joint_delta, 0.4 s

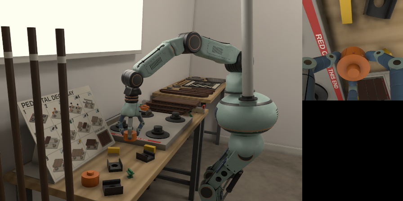R joints -52 66 54 -7 56 5, 384 537 71, 0 0 -100, 63 77 0, 52, tips 0 -33 146, 30 18 146, -30 17 146. Torso joints 285. Base. Camera -94 1638 499, 32 -92 -22, -94 -34 5

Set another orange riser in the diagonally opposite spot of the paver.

R499371636501490196485t500514495i482489493m516491494 B500500500
